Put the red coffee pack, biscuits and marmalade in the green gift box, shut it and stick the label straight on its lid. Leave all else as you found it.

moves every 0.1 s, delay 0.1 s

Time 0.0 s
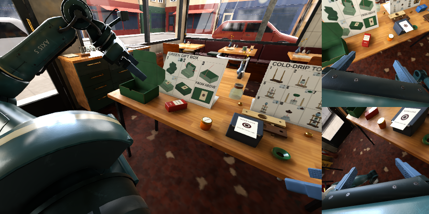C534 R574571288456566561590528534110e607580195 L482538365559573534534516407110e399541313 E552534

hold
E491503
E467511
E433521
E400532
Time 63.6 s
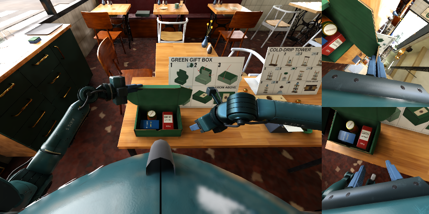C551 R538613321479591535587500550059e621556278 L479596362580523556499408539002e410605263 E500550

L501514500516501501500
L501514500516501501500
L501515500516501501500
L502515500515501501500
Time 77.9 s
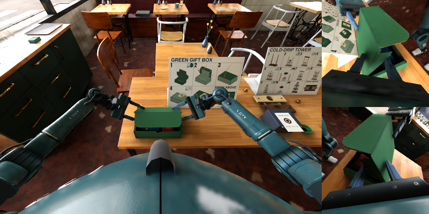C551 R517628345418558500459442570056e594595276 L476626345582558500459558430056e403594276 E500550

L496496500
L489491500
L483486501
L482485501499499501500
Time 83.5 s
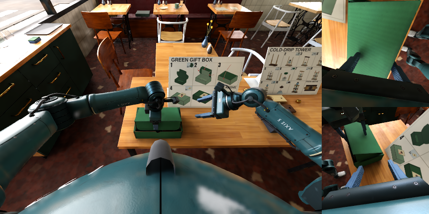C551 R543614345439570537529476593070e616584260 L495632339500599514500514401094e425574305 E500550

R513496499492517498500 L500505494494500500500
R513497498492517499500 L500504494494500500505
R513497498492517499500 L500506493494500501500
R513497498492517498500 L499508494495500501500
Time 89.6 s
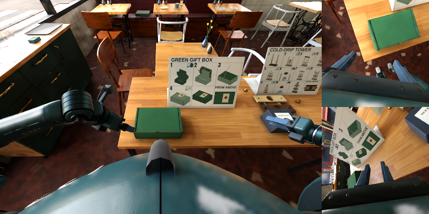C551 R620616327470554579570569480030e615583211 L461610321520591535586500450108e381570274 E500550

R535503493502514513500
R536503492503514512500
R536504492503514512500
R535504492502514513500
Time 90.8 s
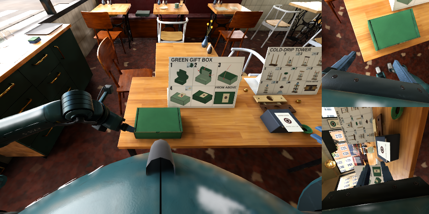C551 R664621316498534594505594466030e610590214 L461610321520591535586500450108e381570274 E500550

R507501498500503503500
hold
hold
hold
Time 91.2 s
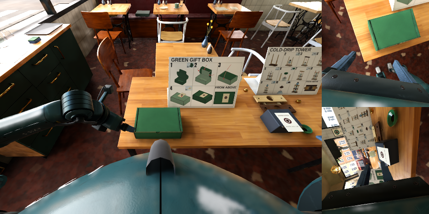C551 R667621315500534594500594466030e611590214 L461610321520591535586500450108e381570274 E500550

R500503501
R499508502
R498514504
R497520506
R496523508500501500500
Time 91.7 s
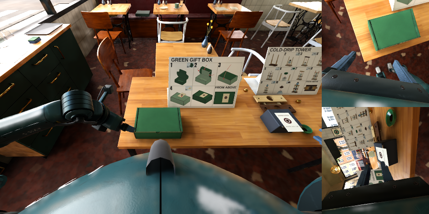C551 R666626316500534594500594466030e610593217 L461610321520591535586500450108e381570274 E500550

R497523508
R497519509
R498514510
R499510512
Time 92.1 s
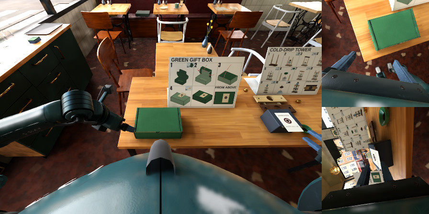C551 R664634320501534594500594466030e608596223 L461610321520591535586500450108e381570274 E500550

R500506513
R500503513
R501502512
R500502509
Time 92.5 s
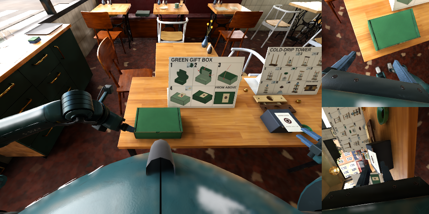C551 R664637326501534594500594466030e609596228 L461610321520591535586500450108e381570274 E500550

R500501505
R500501502
hold
hold
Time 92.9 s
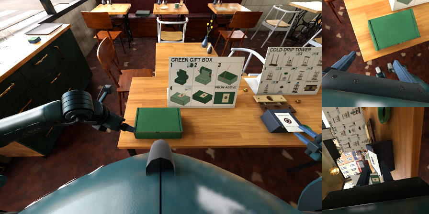C551 R664637328501534594500594466030e609596230 L461610321520591535586500450108e381570274 E500550

R500500500500500500470
hold
hold
hold
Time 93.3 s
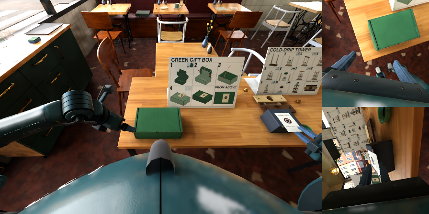C551 R664637328501534594500594466013e609596230 L461610321520591535586500450108e381570274 E500550

hold
hold
hold
hold
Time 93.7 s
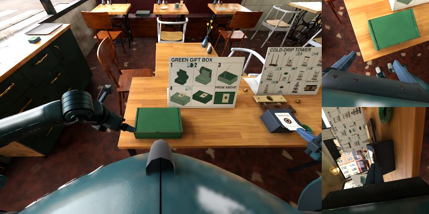C551 R664637328501533594500594467000e609596230 L461610321520591535586500450108e381570274 E500550

R500499498
R500496496
R500489494
R499482491
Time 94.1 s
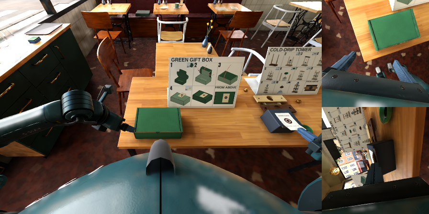C551 R664635327501534594500594466000e609596227 L461610321520591535586500450108e381570273 E500550

R499474492e503494482
R499470492
R499469493
R499470494
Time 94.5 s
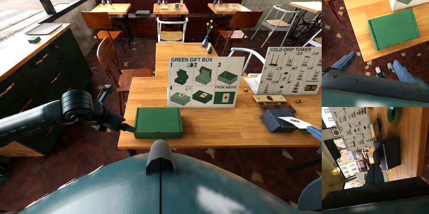C551 R664623323501534594500594466000e611592219 L461610321520591535586500450108e381570274 E500550

R499477495
R499486497
R500494499
hold
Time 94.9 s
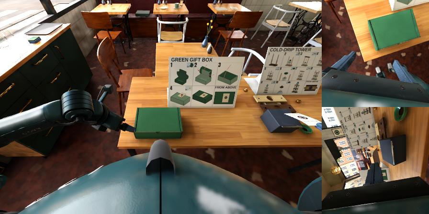C551 R664616321501534594500594466000e613588215 L461610321520591535586500450108e381570274 E500550

hold
hold
Re502497499
Re506491496
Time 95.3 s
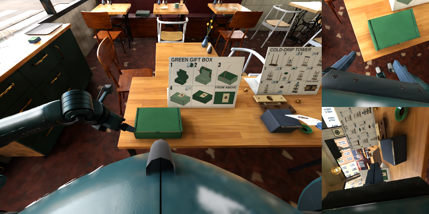C551 R664616322501534594500594466000e613588215 L461610321520591535586500450108e381570274 E500550

R500500500e509486495
Re510485495
hold
hold
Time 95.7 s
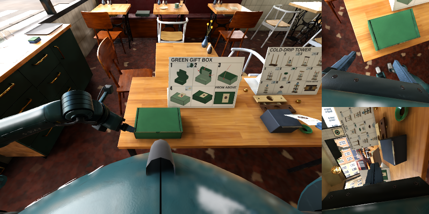C551 R664616321501534594500594466000e616583213 L461610321520591535586500450108e381570274 E500550

hold
R492500501
R482500502
R467500503
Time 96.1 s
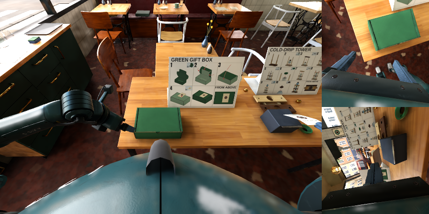C551 R661616322501534594500594466000e615583211 L461610321520591535586500450108e381570274 E500550

R455501503501500500500
R447501504
R445501504501499500500
R444501505501499500500
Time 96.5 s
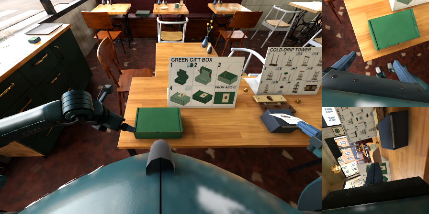C551 R640616324501533594500595467000e613580203 L461610321520591535586500450108e381570274 E500550

R444501505
R443500506502500500500
R443500506502500501500
R443500505
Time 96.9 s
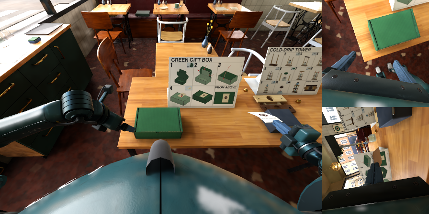C551 R616616326501531595500595469000e623566206 L461610321520591535586500450108e381570274 E500550

R444501504501499501500
R446501504
R447500504501500500500
R447500504
